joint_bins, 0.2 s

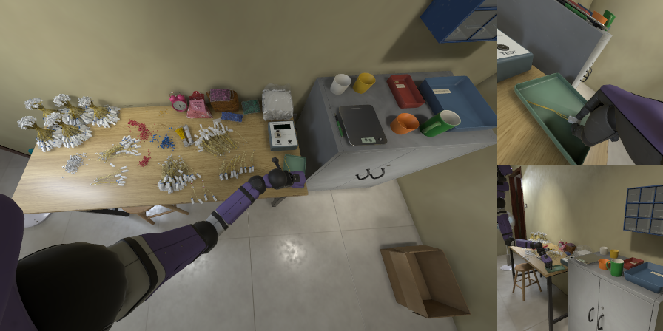R joints -40 5 89 28 -54 11, 440 277 19, 2 15 -99, 100 6 2, 0, tips 16 40 122, 16 61 122, 6 34 82, -8 29 71, -16 30 62. Torso joints 306. Base. Camera 204 56 813, 3 36 -93, 100 -8 0

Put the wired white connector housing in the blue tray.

128 128 128 128 128 128 0 128 127 128 128 128 128 128 128 127 128 128 127 128 129 128 128 128 128 128
